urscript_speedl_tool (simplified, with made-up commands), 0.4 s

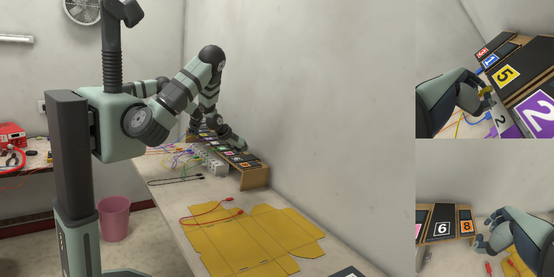R 164 445 1121, 11 87 48, 97 1 -23, 14, tips 14 21 91, 14 59 92, 6 36 62, -8 33 55. L -29 542 1535, 21 96 18, 47 6 -88, 1, tips 14 -29 90, 15 -48 92, 5 -38 54, -8 -36 47. Base. Camera 647, 3 33 94, 100 -8 0

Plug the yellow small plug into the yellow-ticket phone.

right: speedl(in_tool([0.000, 0.000, 0.000, 0.00, 0.00, 0.00]), a=5)
right: rq_move(211)
right: set_thumb([0.000, 0.000, 0.000])
right: set_index([0.000, 0.000, 0.000])
right: set_middle([0.000, 0.000, 0.000])
right: set_ring([0.000, 0.000, 0.000])
left: speedl(in_tool([0.009, 0.003, 0.002, 0.09, 0.00, -0.15]), a=5)
left: rq_move(254)
left: set_thumb([0.000, 0.000, 0.000])
left: set_index([-0.002, 0.000, -0.002])
left: set_middle([0.000, 0.001, -0.003])
left: set_ring([0.000, 0.000, 0.000])
set_base([0.000, 0.000, 0.000])
